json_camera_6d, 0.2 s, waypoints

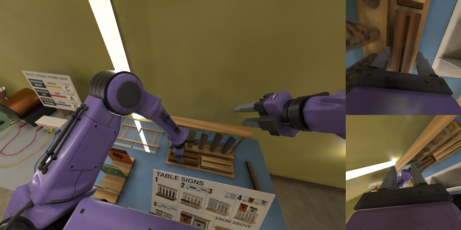R 223 1 365, -26 3 96, 55 82 13, 40. L 54 234 679, 18 69 70, -23 72 -65, 71. Base. Camera 1474, 0 -68 -73
{"right": {"position": [0.223, 0.001, 0.365], "rotation": [0.789, -0.569, 0.232, 0.555, 0.822, 0.129], "gripper": 0.040}, "left": {"position": [0.054, 0.234, 0.679], "rotation": [0.955, 0.044, -0.293, -0.233, 0.722, -0.651], "gripper": 0.071}, "base": [0.000, 0.000, 0.000]}

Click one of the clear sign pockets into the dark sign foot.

{"right": {"position": [0.202, 0.012, 0.382], "rotation": [0.858, -0.408, 0.311, 0.437, 0.899, -0.026], "gripper": 0.040}, "left": {"position": [0.020, 0.213, 0.661], "rotation": [0.883, 0.096, -0.459, -0.374, 0.734, -0.567], "gripper": 0.071}, "base": [0.000, 0.000, 0.000]}
